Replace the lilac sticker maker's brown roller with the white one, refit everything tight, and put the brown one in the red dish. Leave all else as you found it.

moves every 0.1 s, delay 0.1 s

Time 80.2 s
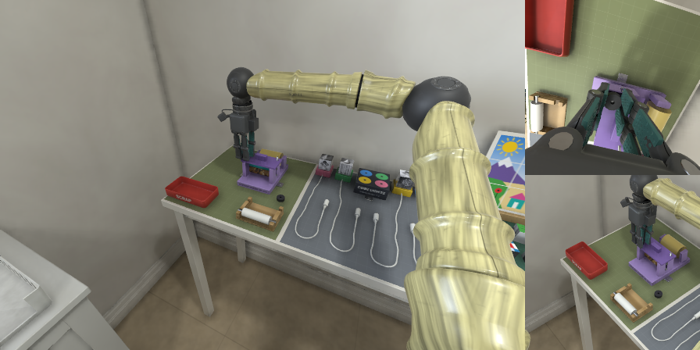C534 R484599424500600500548500588022e589539367 E475534

R500499500500469500500e502508502
R500499500500455500500
R500498500500451500500
R499498499500451500500
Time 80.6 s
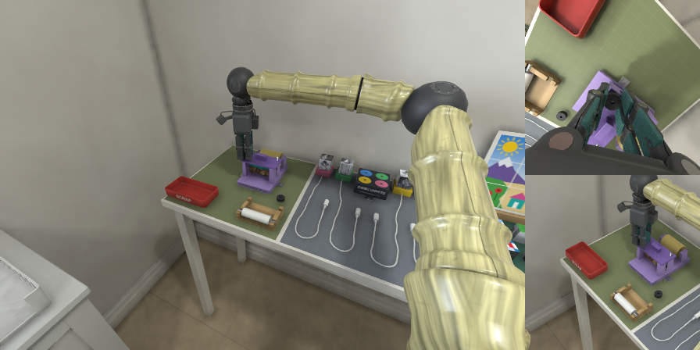C534 R484599424500600500500500600022e590542368 E475534

R499498499500451500500
R500498499500451500500
R500498499500452500500e500509503
R500498499500451500500
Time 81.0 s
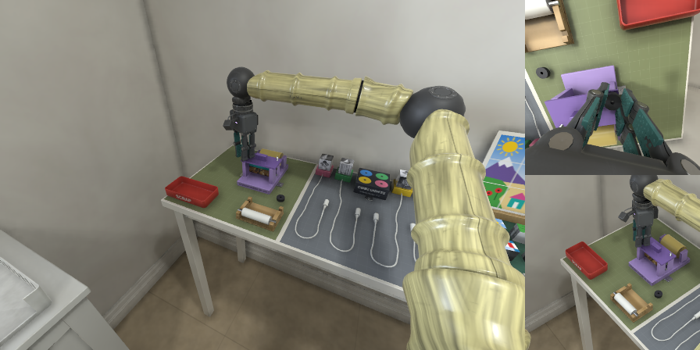C534 R484599424500600500432500573022e590544369 E475534

R500498499500451500500
R499497499500451500500
R499497499500452500500
R500499500500452500500
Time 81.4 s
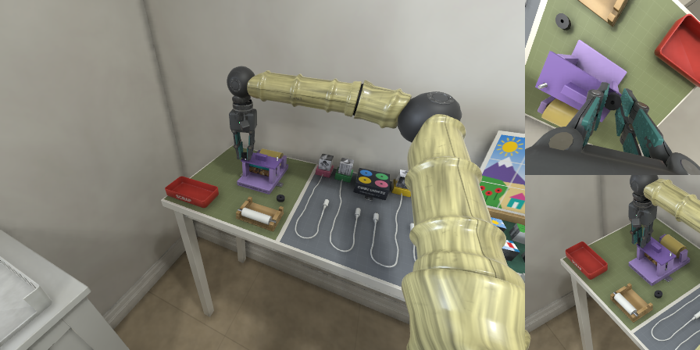C534 R484598424500600500400500508022e590547370 E475534

R500500500500451499500e500508502
R500500499500451499500
R499500499500451500500
R499499499500463500500
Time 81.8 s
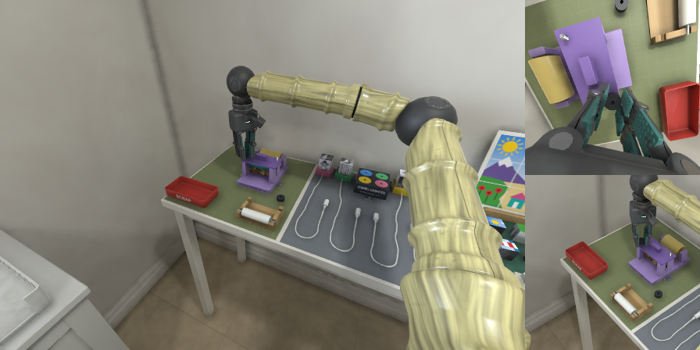C534 R484598424500600500421500438022e590550370 E475534

R500499499500482500500
hold
hold
hold
hold
